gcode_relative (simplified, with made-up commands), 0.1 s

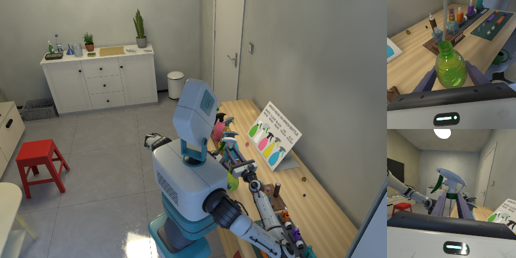R 382 116 302, 18 96 19, 98 -18 -2, 31. L 405 100 55, 34 -73 -60, -91 -42 0, 85. Base. Camera -427 -734 1239, 46 68 -57, 82 -57 -2

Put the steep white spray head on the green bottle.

T1 G91 G1 X0.8 Y-0.7 Z-6.5 A0.0 B0.0 C0.0 S25.1
T2 G91 G1 X0.0 Y0.0 Z0.0 A0.0 B0.0 C0.0 S80.0
